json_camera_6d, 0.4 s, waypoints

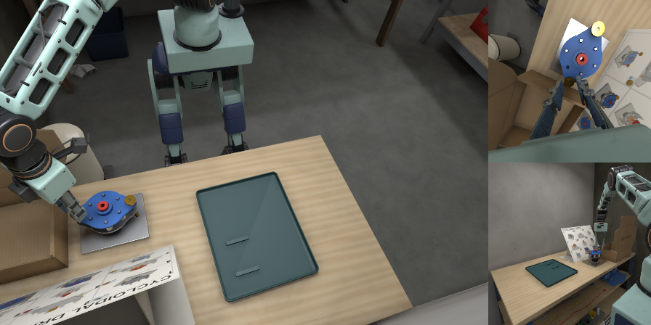R -380 102 714, -7 54 84, 86 47 -23, 31. Base. Camera 806, 8 -55 -83
{"arm": {"position": [-0.380, 0.102, 0.714], "rotation": [0.512, -0.698, 0.500, 0.856, 0.465, -0.226], "gripper": 0.031}, "base": [0.000, 0.000, 0.000]}

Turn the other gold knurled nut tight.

{"arm": {"position": [-0.379, 0.101, 0.711], "rotation": [-0.343, -0.801, 0.490, 0.936, -0.248, 0.250], "gripper": 0.031}, "base": [0.000, 0.000, 0.000]}
